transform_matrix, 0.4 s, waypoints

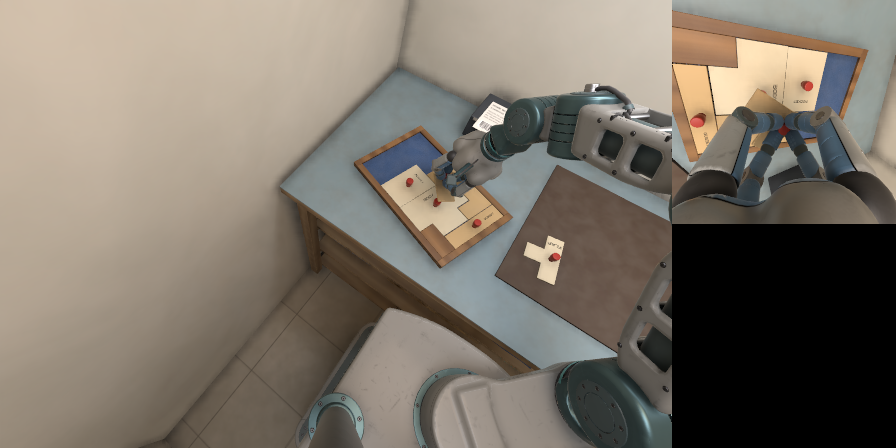R 490 236 102, 10 30 -95, 85 46 24, 11, tips 0 -14 156, 15 0 157, 0 16 156, -16 0 157. Base. Camera -10 199 728, 35 25 -90, 58 -81 0
matrix: -0.512 0.853 0.100 0.490 0.833 0.465 0.300 0.236 0.210 0.237 -0.949 0.102; gripper: 0.011; thumb: 0.000 -0.014 0.156; index: 0.015 0.000 0.157; middle: 0.000 0.016 0.156; ring: -0.016 0.000 0.157
base: 0.000 0.000 0.000

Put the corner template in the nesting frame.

matrix: -0.846 0.532 -0.046 0.475 0.494 0.812 0.311 0.385 0.203 0.240 -0.949 0.085; gripper: 0.000; thumb: 0.000 0.004 0.146; index: -0.014 0.001 0.137; middle: 0.000 -0.014 0.135; ring: 0.014 0.001 0.136
